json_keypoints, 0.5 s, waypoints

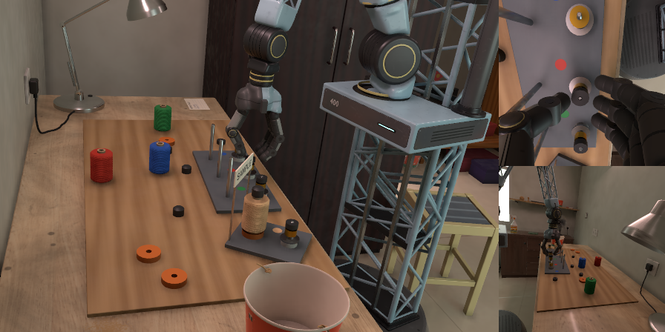R 448 -39 101, 1 0 -100, -94 34 -1, 31, tips 0 -28 176, 30 25 178, 0 26 178, -30 26 178. Camera 1171 1009 623, -52 -75 -41, -85 52 11
{"arm": {"points": [446.9, -39.2, 220.7, 471.8, -48.0, 101.0, 424.1, -30.7, 100.5], "thumb": [0.0, -28.2, 176.4], "index": [30.3, 25.2, 178.2], "middle": [0.0, 25.9, 178.2], "ring": [-30.3, 25.6, 178.0]}}

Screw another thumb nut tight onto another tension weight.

{"arm": {"points": [449.2, -40.6, 203.9, 464.3, -43.1, 84.1, 436.3, -38.0, 83.8], "thumb": [0.0, -23.4, 175.9], "index": [30.3, 18.7, 178.2], "middle": [0.0, 18.3, 178.2], "ring": [-30.3, 18.5, 178.0]}}
